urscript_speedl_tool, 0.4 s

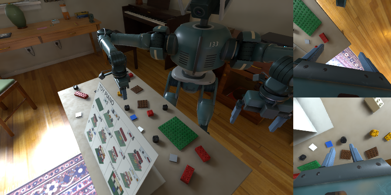R -144 510 604, 0 100 0, -42 0 91, 45. L 348 413 317, 0 100 0, 95 0 -32, 110. Base. Camera 633, -2 66 75, 100 4 0

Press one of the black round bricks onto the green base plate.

speedl(in_tool([-0.011, 0.010, 0.162, 0.00, 0.01, 0.30]), a=5) # right
rq_move(150) # right
speedl(in_tool([0.000, 0.000, 0.000, 0.00, 0.00, 0.00]), a=5) # left
rq_move(0) # left
set_base([0.000, 0.000, 0.000])
